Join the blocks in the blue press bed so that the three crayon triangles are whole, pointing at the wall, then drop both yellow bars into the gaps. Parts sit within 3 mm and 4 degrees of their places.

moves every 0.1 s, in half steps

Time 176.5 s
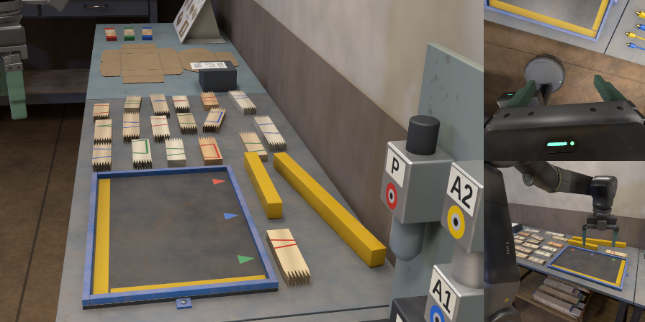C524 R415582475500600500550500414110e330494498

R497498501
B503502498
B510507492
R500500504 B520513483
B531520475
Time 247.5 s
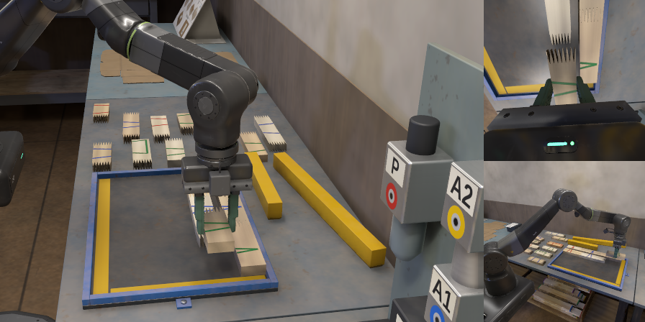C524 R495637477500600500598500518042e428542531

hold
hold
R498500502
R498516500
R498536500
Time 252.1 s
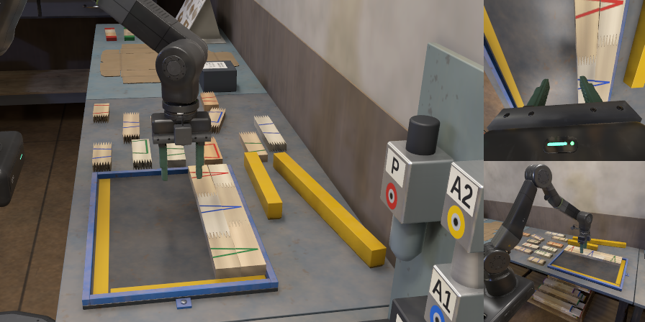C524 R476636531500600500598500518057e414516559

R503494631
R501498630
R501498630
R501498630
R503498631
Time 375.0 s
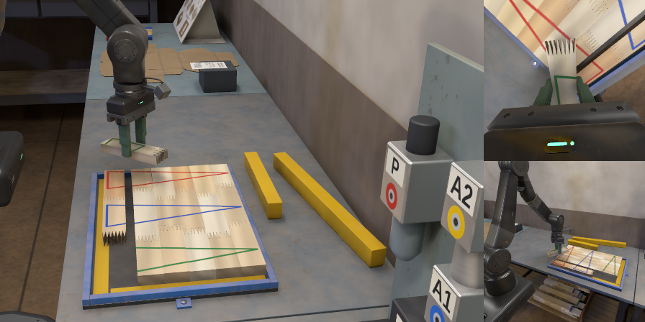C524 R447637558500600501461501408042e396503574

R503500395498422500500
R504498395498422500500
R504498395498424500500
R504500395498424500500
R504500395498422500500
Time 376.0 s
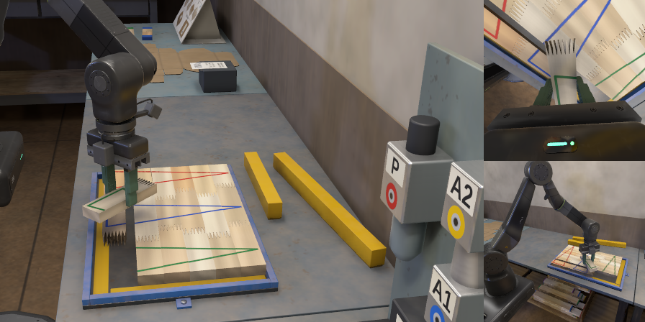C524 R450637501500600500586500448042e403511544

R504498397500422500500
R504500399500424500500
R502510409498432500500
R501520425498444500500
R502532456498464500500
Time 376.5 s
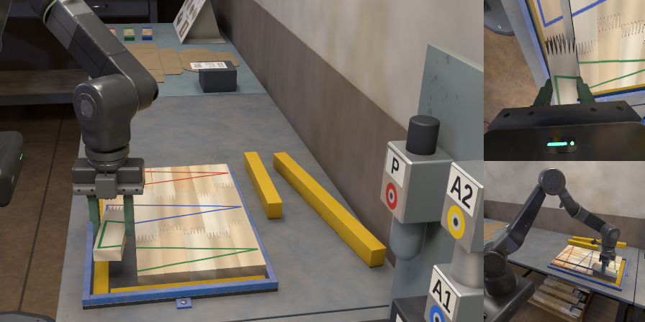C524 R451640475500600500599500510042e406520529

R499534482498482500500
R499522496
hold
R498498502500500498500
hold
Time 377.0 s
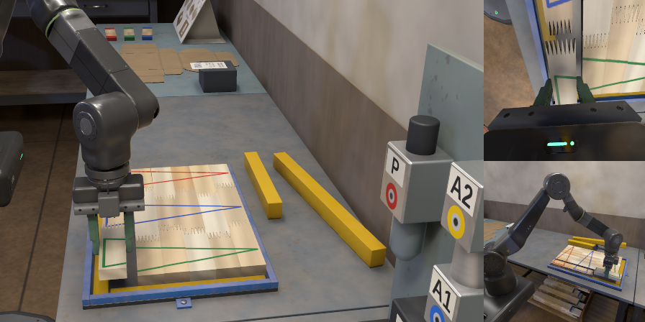C524 R451645472500600500598500518042e408524526

hold
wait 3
R499496504
hold
hold
hold
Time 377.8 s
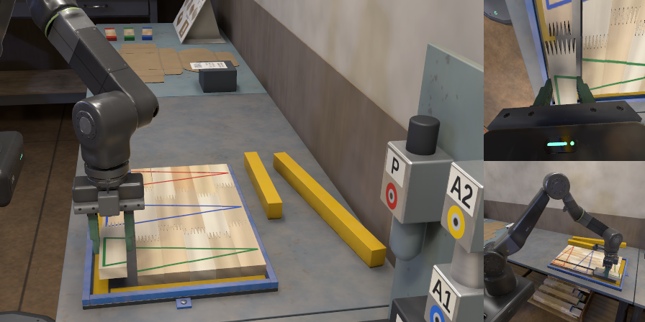C524 R451645473500600500598500518042e408524527

R498516502
R498534502
R497542506
R496534511
R494518521
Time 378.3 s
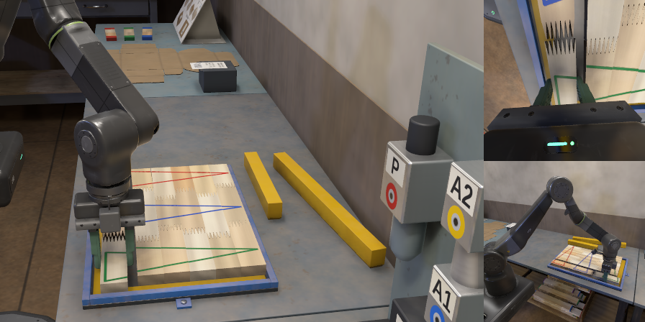C524 R451653474500600500598500518042e411527525

R493504527
R493500529
R493500525500500500510
R495500515500500500506
hold
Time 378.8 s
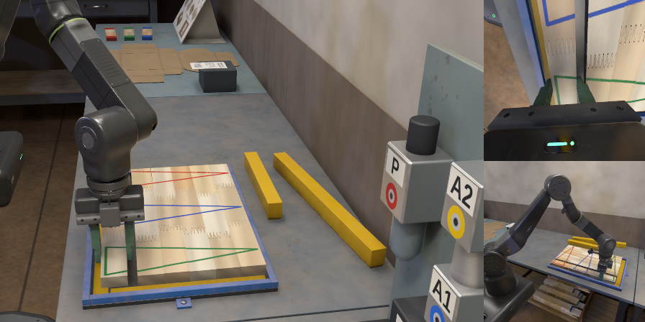C524 R450653479500600500598500518042e411525527

hold
hold
hold
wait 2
R498476502
R494456509
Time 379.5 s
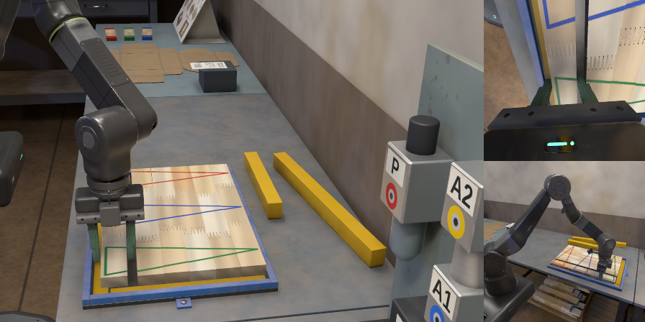C524 R450652480500600500598500518048e410524528

R473458538
R451472570
R439484591
R434494596
R434500594
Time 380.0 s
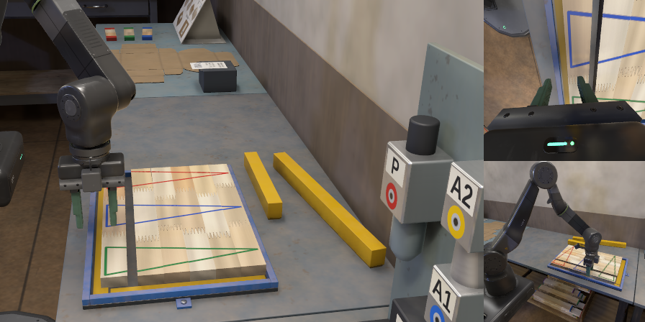C524 R438645497500600500598500518048e402512539

R442506583
R462520556
R483534525
R503532509
R513522504
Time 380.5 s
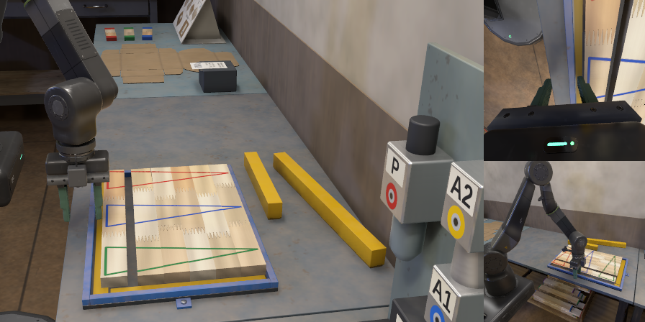C524 R430651510500600500598500518048e402511544

R521510506
R523504506
R515498505
R506498503
hold
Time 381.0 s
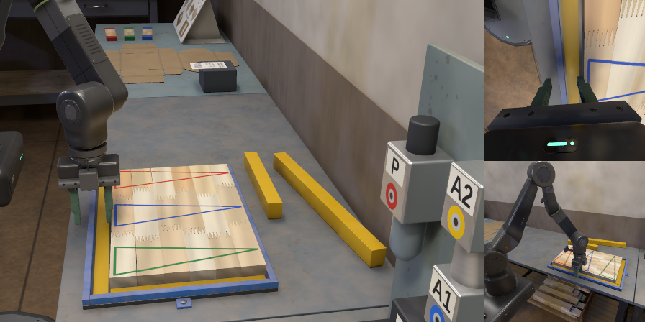C524 R434653510500600500598500518048e405513544

hold
R494496501
R488492500
R488476500
R496456501500500500496
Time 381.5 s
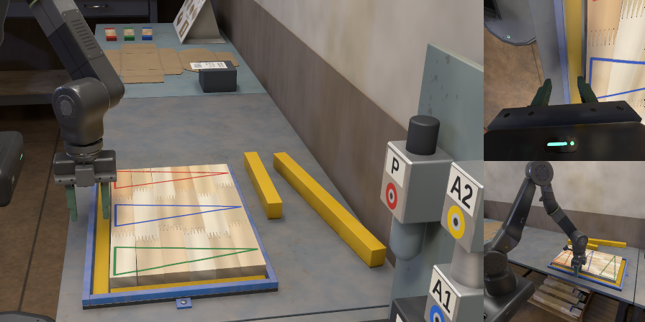C524 R433651510500600500598500518048e403511544

R509434508
R527422517
R559442533
R589472548
R606494557
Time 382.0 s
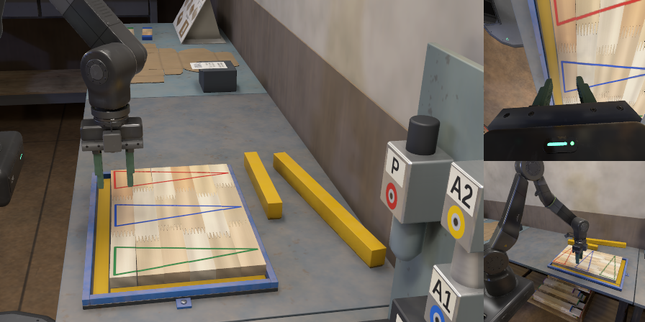C524 R448636518500600500598500518044e398506553

R608498558
R606500557
R606498557
R606498557
R606498557
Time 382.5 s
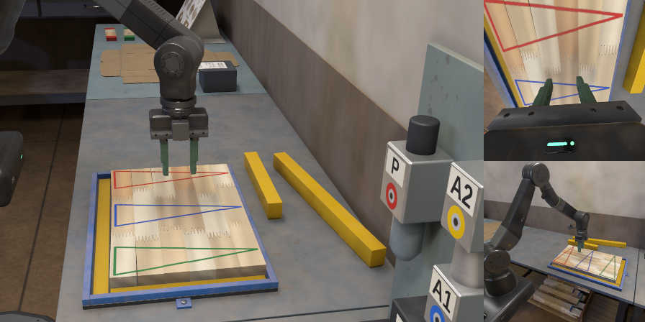C524 R477636534499600500598501518044e413514561

R606500557
R604500557
R604498557
R604498557
R596502552
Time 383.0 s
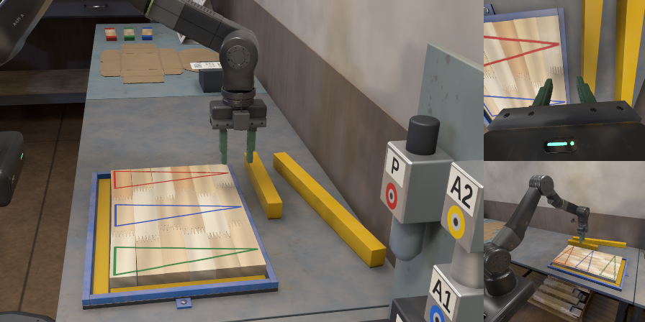C524 R506636549499600500598501518044e428527569

R583506545
R557514533500502498500
R531522518
R511516506
hold
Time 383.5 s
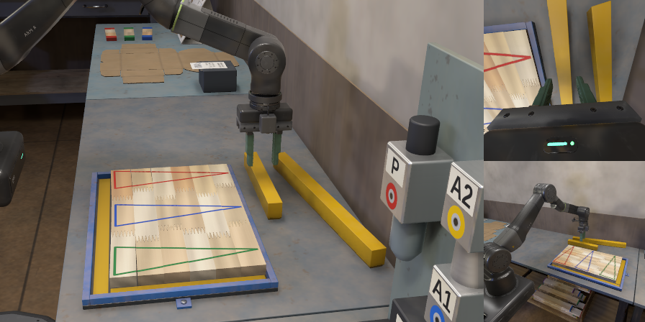C524 R517640555500600500598500518044e436538572

hold
hold
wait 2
R498520502
R498540502
R498546500
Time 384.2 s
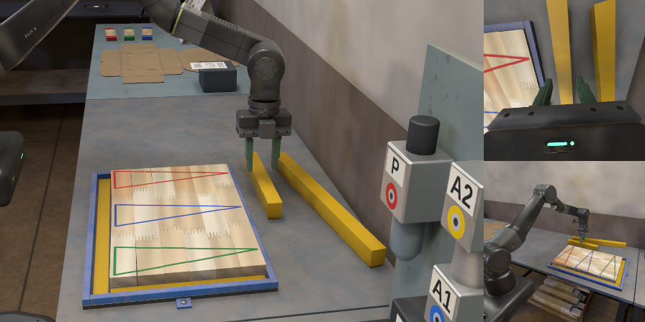C524 R517645555500600500598500518044e438540572

R498536500500500500460
R498522502500500500460
R498508502500500500460
hold
R498498500500500500464
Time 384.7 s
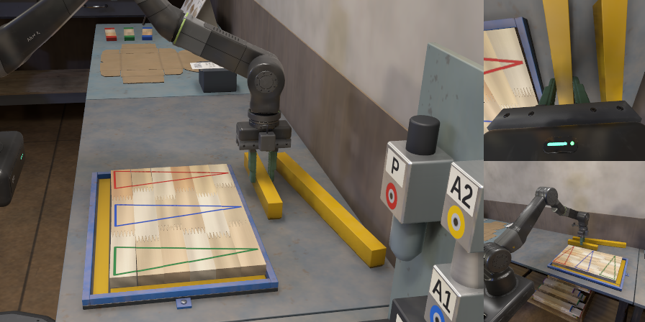C524 R517650555500600500598500518030e439543572

hold
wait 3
R498476502
R496450499
R491420492500506498500
R485408483500514498500
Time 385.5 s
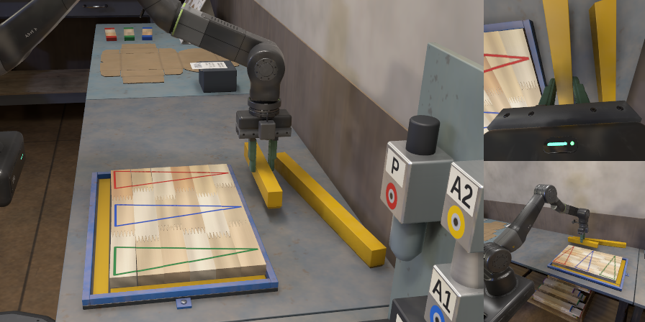C524 R517644554500600500599500517029e436538572

R470430464500532500500
R455468445500548502500
R449490434500554500500
R447494434500554500500
R446496436500554500500
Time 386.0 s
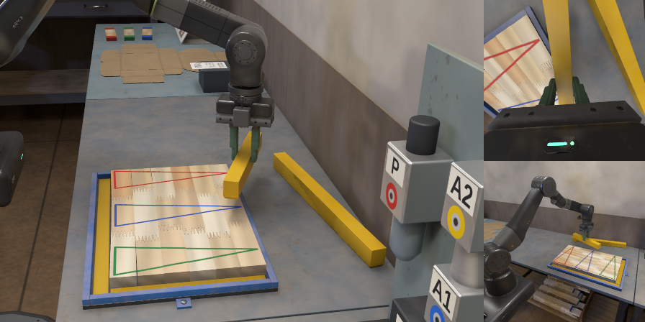C524 R505632540500600501597500475029e428528565

R448498436500556500500
R449498434498556500500
R447496434498554502500
R446496436500554502500
R448496436500556500500
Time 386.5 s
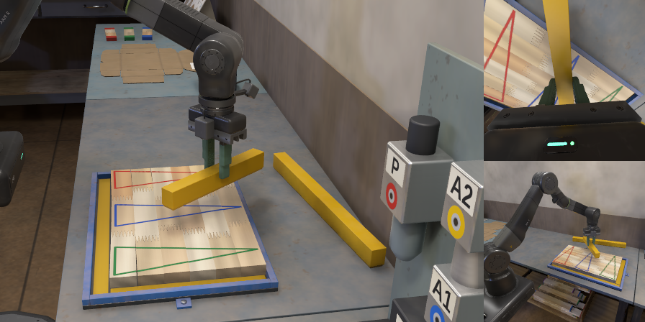C524 R492632522500600500571500430029e422523556

R448496436500556500500
R448496438500554500500
R450498440500552500500
R453496445500546500500
R465496459500536500500
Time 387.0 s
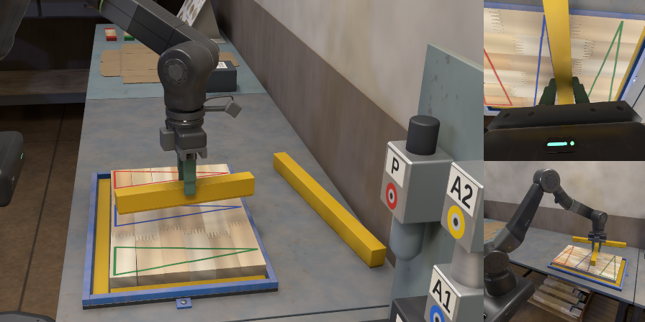C524 R480632506500600501533500406029e416520547

R476496473498524500500
R488498488498512500500
hold
hold
R498496502
hold
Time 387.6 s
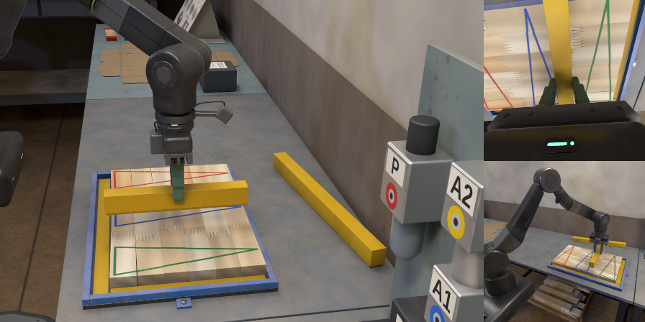C524 R476632501500600500518500402029e414520545

B500492500
B500478500
B501463500
B501451500
B501444500
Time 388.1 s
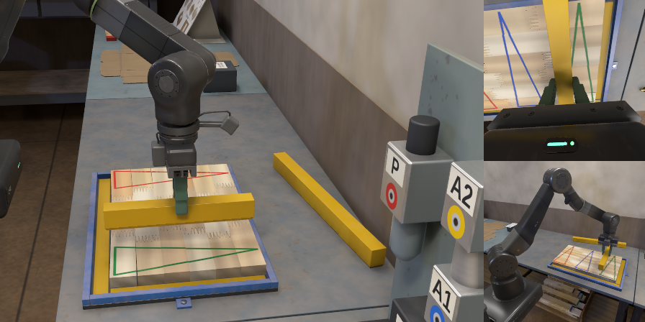C524 R479632484500600500518500402029e417520531

B500442500
B500446500
B500454500
B501466500
B501480500
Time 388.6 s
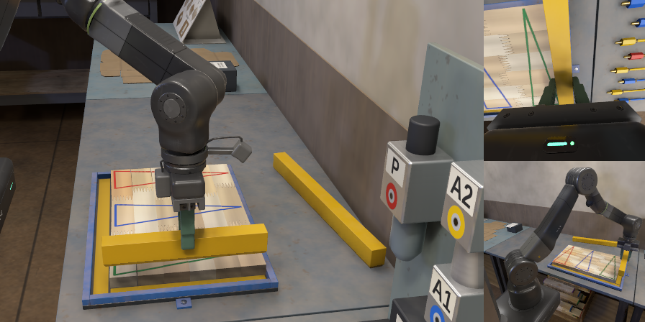C524 R484632460500600500518500402029e422519505

hold
hold
hold
hold
hold
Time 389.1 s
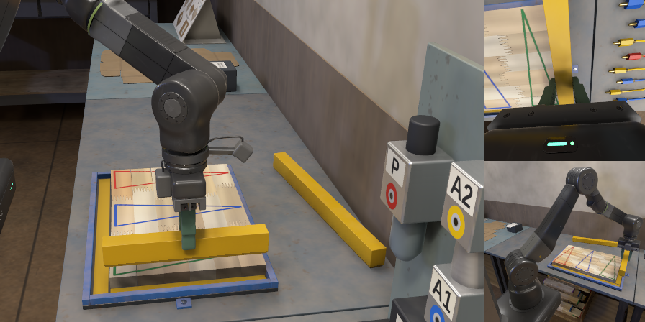C524 R484632460500600500518500402029e422519504

hold
hold
R498508502
R498522500
R496534499
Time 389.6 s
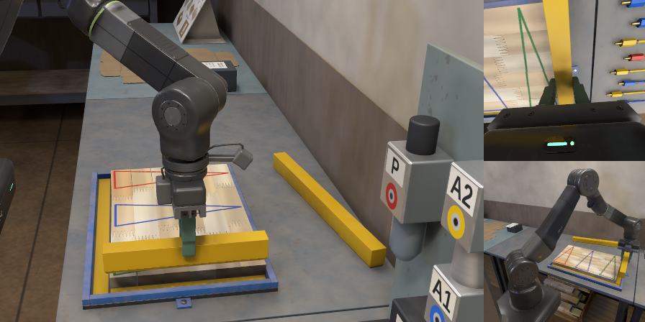C524 R484636459500600500518500402029e423521503

R496538499
R498534502
R498528502
R498520502
R498516502
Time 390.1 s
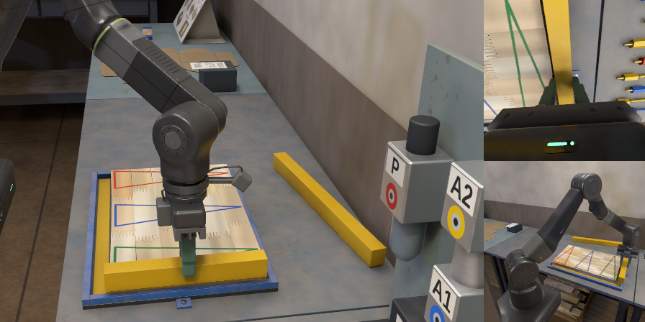C524 R484644459500600500518500402029e427525501

R497508504
R497500506
R496498511
R495498515
R495498517
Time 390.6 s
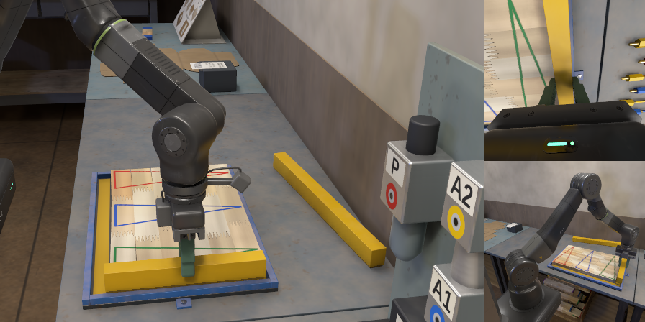C524 R483645461500600500518500402029e427525502

R495498515
R496500509
R497504506
R499510504
R500512502
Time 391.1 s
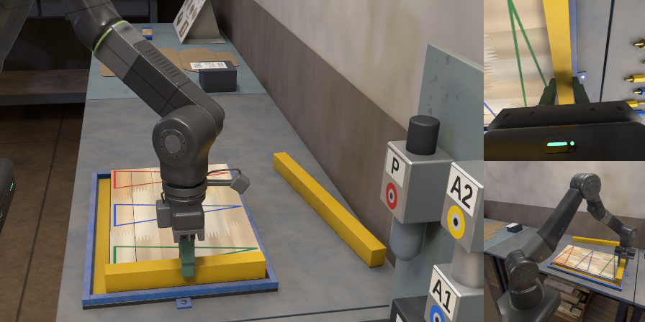C524 R483647462501600499518499402029e428525503

R504508503
R508502503
R509498504
R506498503
hold
R498500500500500500510
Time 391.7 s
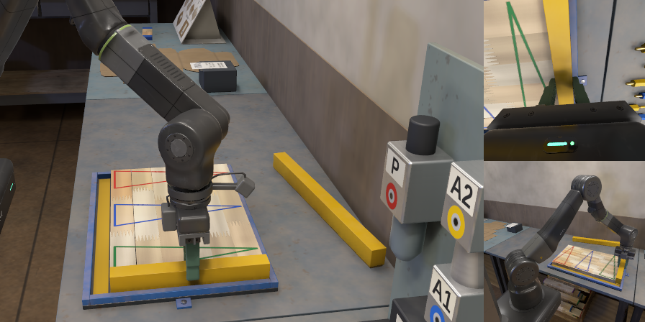C524 R485648463500600500518500402029e429527503

hold
hold
hold
hold
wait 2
R498478502
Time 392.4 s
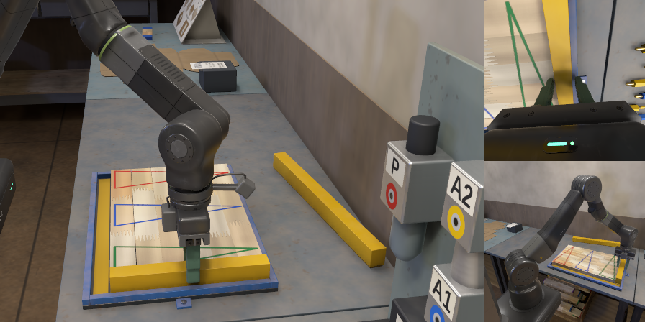C524 R485648463500600500518500402039e429527502

R501458504500500500505
R511442518500508500500
R526442535500520500500
R550460560500534500500
R569482581500544500500
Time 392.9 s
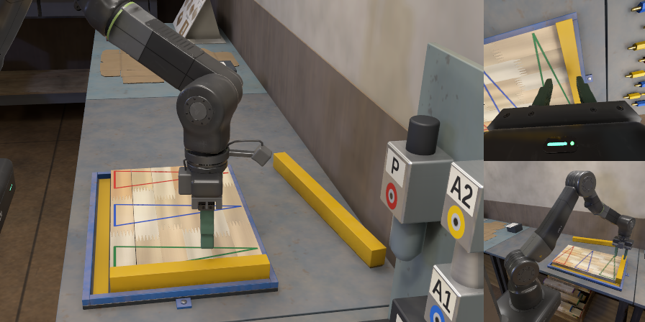C524 R491636470500600500504500400044e427523508

R577498591500550500500
R577498591500552498500
R575498591500552498500
R577498593500552498500
R577500593500552500500
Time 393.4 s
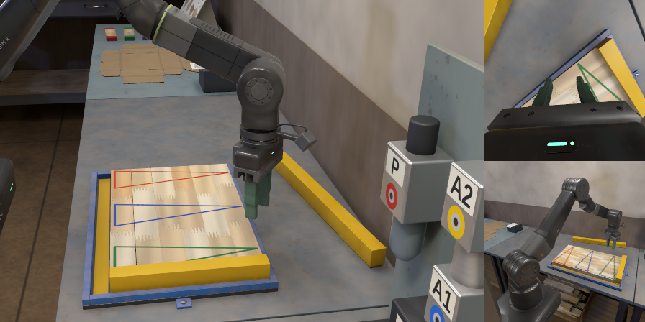C524 R515636497500600499453500412044e437530521

R577498591500550500500
R575498591502550498500
R575498591502552498500
R575498591500552498500
R576498589500550498500
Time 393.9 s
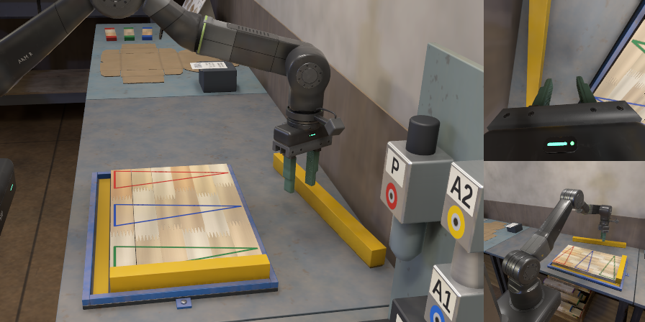C524 R536636521500600500418500443044e448544534

R567502579500546498500
R555506565500538500500
R537516545500526500500
R520522526500514498500
R506514509
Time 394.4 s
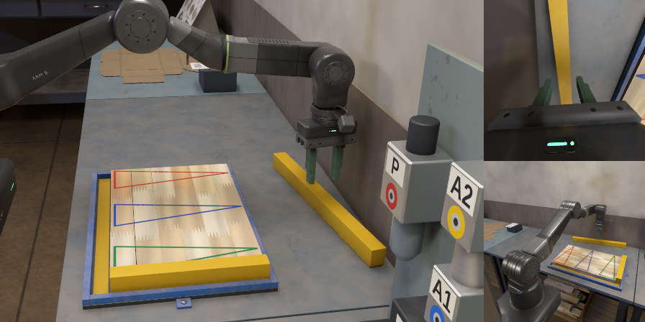C524 R547640534500600499406500465044e456562542

hold
hold
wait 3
R496498497
hold
hold
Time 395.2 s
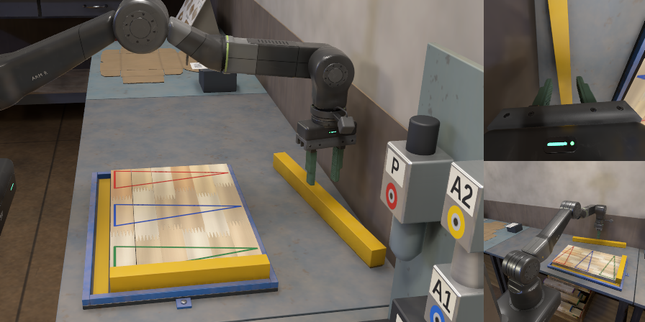C524 R547640534500600500406500465044e456562542

hold
R498520500
R498542500
R498548500
R498536502500502500460
R498522502500502500460
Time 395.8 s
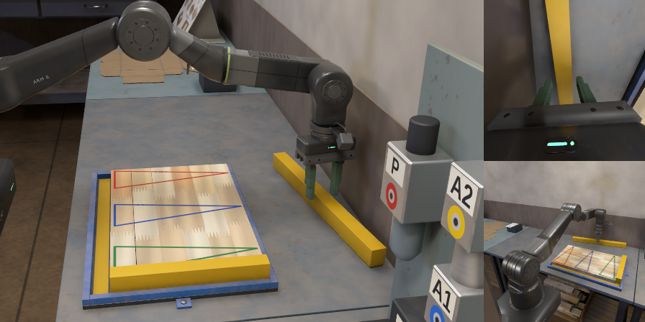C524 R547649534500600500406500466044e457566542

R498508502500500500460
R498500500
hold
R498498500500500500490
R498498500500500500490
R498498500500500500490
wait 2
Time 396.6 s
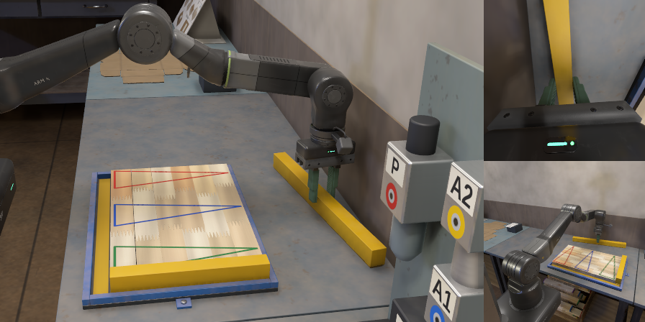C524 R547650534500600500406500466030e458567542

R498476500
R496450499
R486418498
R470404495
R438428485500502500500
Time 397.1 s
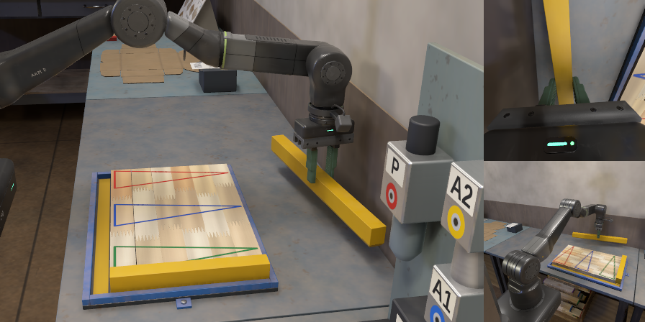C524 R545636533500600500406500466030e454557541

R407466477500504500500
R385488471502506500500
R377492470502506500500
R371496469500506502500
R371496469500506502500
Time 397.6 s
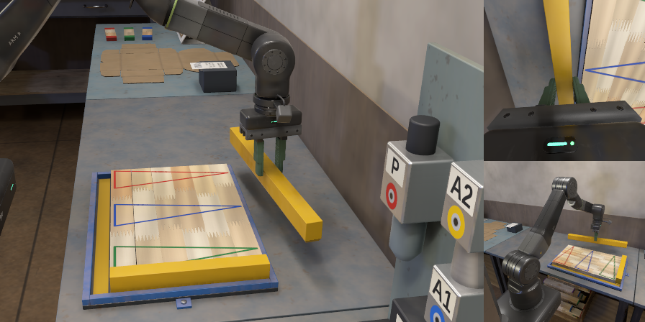C524 R515632525501600500404501471030e435527537

R371496469
R371496469500504502500
R371496469500506502500
R373496469500506502500
R373498469500506500500
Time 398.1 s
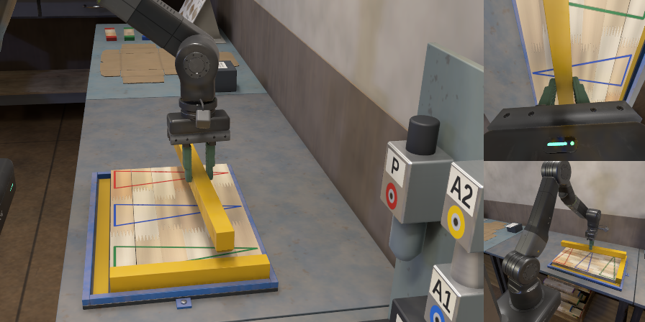C524 R481632517500600500403500475030e416510533

R373498469500506500500
R371496469500506502500
R373496469500506502500
R381504471
R393514475500504500500
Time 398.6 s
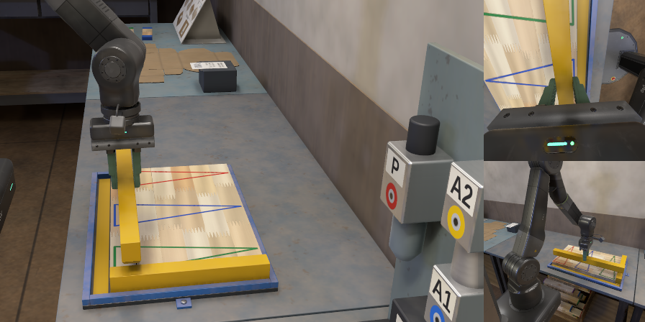C524 R448633508501600500402501480030e397500529

R424526482
R459534491500502502500
R486528498
hold
hold
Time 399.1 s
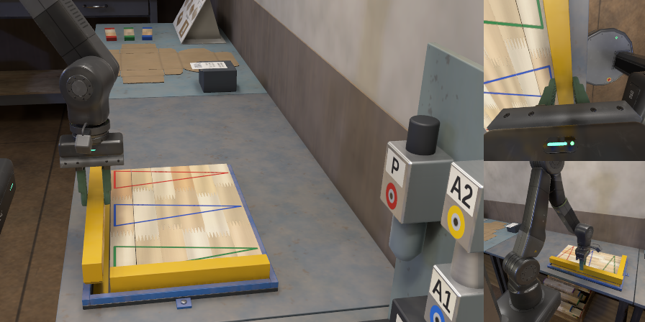C524 R437640505500600500402500482030e398500527

hold
hold
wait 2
R500498502
hold
hold
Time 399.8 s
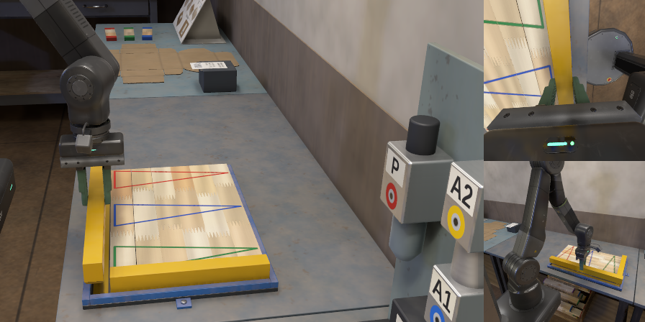C524 R438640506500600500402500482030e398500527

R500510500
R498524500
R498526500
R498518502
R500508502
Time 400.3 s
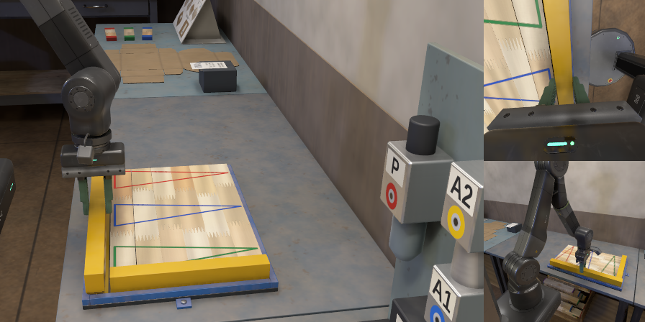C524 R438645506500600500402500482030e404503526

hold
R506500501
R512500502
R513500504
R509500504
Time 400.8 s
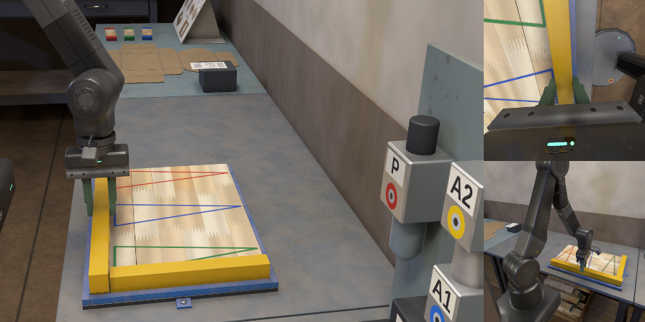C524 R440646506500600499402500482030e405504527

R504502503
R502504502
R501504506
R500502510502500498500
R500498514
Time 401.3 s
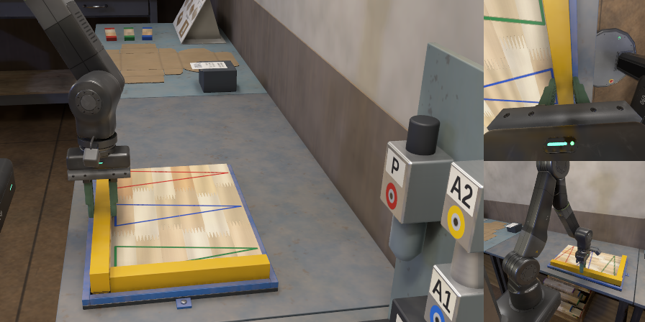C524 R440647507500600499402499482030e406504527

R500498514
R501500508
R499504504
R500506502
R498506500
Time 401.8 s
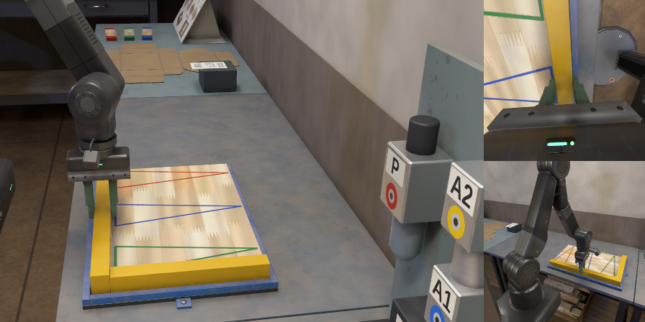C524 R440648508500600500402500482030e407505527

hold
R498502500498500500510
hold
hold
hold
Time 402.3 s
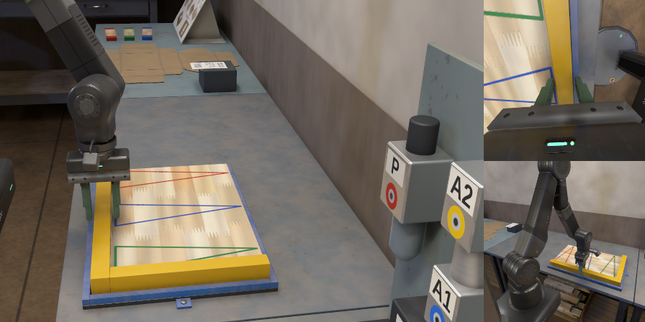C524 R440649508500600500402500482040e408505527

hold
hold
hold
R498482500
R498462500500500500540
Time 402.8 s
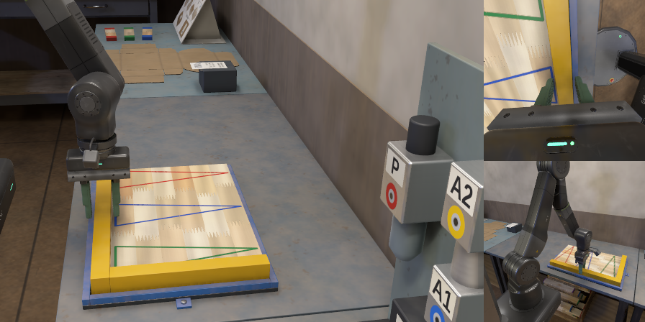C524 R440646508500600500402500482040e407504527

R496440499
R492426499
R480414498
R468408496
R463414493
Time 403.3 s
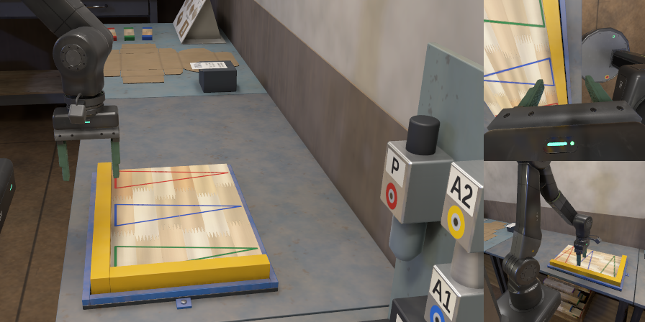C524 R435625507500600500402500482080e384495529

R465426494
R472446497
R480464498
R490482498
hold
